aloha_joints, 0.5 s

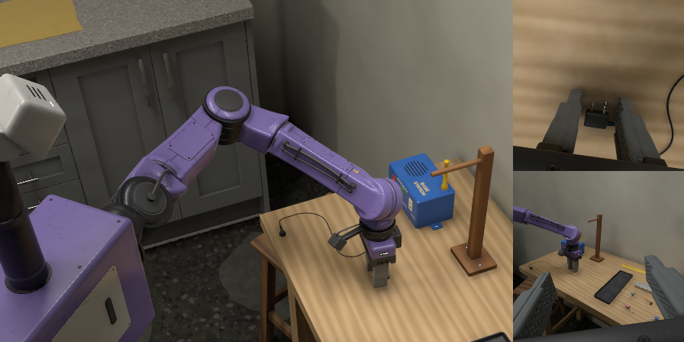R joints 153 81 37 135 11 -33 94, 399 -87 384, 20 98 -7, 95 -18 24, 94. L joints 52 94 108 97 -67 -82 65, 397 544 13, 0 0 -100, -61 79 0, 36. Torso joints 724. Camera 810 -578 1339, -39 65 -65, 89 45 -8
[0.900, 1.635, 1.878, 1.699, -1.167, -1.428, 1.132, 0.39, 2.668, 1.406, 0.650, 2.359, 0.196, -0.575, 1.635, 1.00, 0.724]

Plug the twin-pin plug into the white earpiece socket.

[0.900, 1.635, 1.878, 1.698, -1.167, -1.428, 1.131, 0.00, 2.668, 1.406, 0.650, 2.359, 0.195, -0.575, 1.635, 1.00, 0.724]
